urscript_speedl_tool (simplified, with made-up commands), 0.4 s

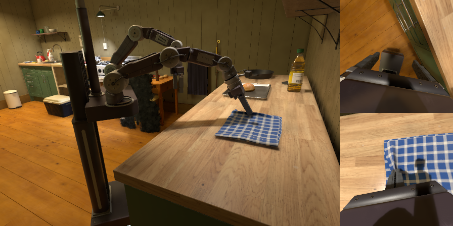R 368 358 921, 47 87 -16, -33 1 -94, 2. L 38 314 1269, 0 100 0, 28 0 -96, 110. Camera 1297, -2 35 94, 100 5 0

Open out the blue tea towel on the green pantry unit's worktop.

right: speedl(in_tool([0.011, 0.014, -0.024, 0.00, 0.00, 0.00]), a=5)
right: rq_move(246)
left: speedl(in_tool([0.000, 0.000, 0.000, 0.00, 0.00, 0.00]), a=5)
left: rq_move(0)
